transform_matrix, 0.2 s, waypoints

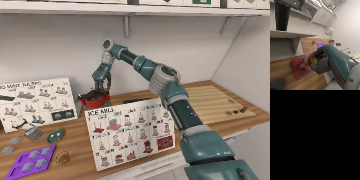R 571 35 266, -1 0 -100, -72 70 1, 21, tips 15 28 124, 24 65 125, 6 65 125, -10 40 62, -21 39 56. Base. Head -14 37. Camera 139 -22 571, 77 -20 -61, -25 -97 0
matrix: -0.699 -0.715 -0.007 0.571 -0.715 0.699 0.002 0.035 0.003 0.006 -1.000 0.266; gripper: 0.021; thumb: 0.015 0.028 0.124; index: 0.024 0.065 0.125; middle: 0.006 0.065 0.125; ring: -0.010 0.040 0.062; little: -0.021 0.039 0.056
base: 0.000 0.000 0.000
head: -0.250 0.650

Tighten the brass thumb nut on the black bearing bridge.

matrix: -0.870 -0.493 -0.002 0.571 -0.493 0.870 0.001 0.035 0.001 0.002 -1.000 0.267; gripper: 0.006; thumb: 0.017 0.049 0.118; index: 0.022 0.052 0.122; middle: 0.006 0.054 0.121; ring: -0.010 0.040 0.060; little: -0.021 0.039 0.055
